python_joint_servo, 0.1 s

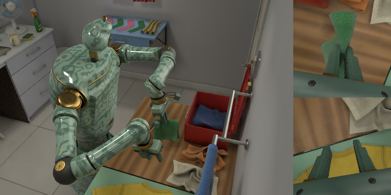R joints 80 63 -52 115 -128 109 -75, 511 -275 152, 21 25 -95, 98 -6 20, 39. L joints 113 3 -89 92 -131 111 53, 494 -63 166, 23 -1 -97, -2 -100 0, 10. Torso joints 212. Base. Camera 752 -948 1026, -29 74 -61, 94 34 -4
right.servo_j([1.390, 1.100, -0.913, 2.007, -2.234, 1.908, -1.309])
right.gripper.move(0.039)
left.servo_j([1.967, 0.045, -1.547, 1.614, -2.281, 1.932, 0.920])
left.gripper.move(0.010)
torso.move(0.212)
base.move(0.000, 0.000, 0.000)

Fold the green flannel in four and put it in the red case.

left.servo_j([1.980, 0.025, -1.548, 1.509, -2.265, 1.909, 0.849])
left.gripper.move(0.006)
